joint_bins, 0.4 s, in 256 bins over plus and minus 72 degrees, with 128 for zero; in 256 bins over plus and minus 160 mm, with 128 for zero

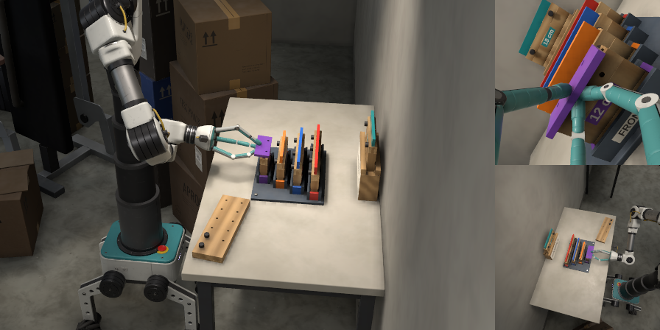R joints 37 44 -116 107 -58 -92 -56, 462 -135 105, 99 -1 -13, -13 0 -99, 4, tips 0 -13 199, 5 4 200, -5 4 199. Torso joints 521. Base. Camera 674 -2068 1381, -10 82 -57, 99 13 0

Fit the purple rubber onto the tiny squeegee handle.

143 141 137 169 181 137 98 0 128 128 128 128 128 128 128 128 128 127 128 128 128
